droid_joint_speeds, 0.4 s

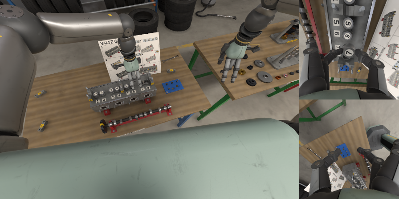R joints 122 65 -127 100 -80 11 -49, 492 -443 314, -1 0 -100, -99 17 1, 42, tips 0 -31 145, 23 103 129, 0 29 147, -23 102 129. L joints 94 9 -111 77 -71 9 -11, 568 30 211, -1 0 -100, 99 16 -1, 27, tips 0 23 145, 23 -87 141, 0 -22 146, -23 -78 145. Torso joints 859. Base. Camera 118 -11 784, 44 -6 -90, -13 -99 0

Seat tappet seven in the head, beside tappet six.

[0.00, 0.00, 0.00, 0.01, 0.00, 0.00, 0.01, 0.67, 0.000, 0.000, 0.000, 0.000, 0.000, 0.000, 0.000, 0.000, 0.000, 0.000, 0.000, 0.000, -0.15, -0.26, -0.05, -0.31, 0.07, -0.02, -0.02, 0.90, 0.000, 0.000, 0.000, 0.000, 0.000, 0.000, 0.000, 0.000, 0.000, 0.000, 0.000, 0.000, 0.000, 0.000, 0.000, 0.000]
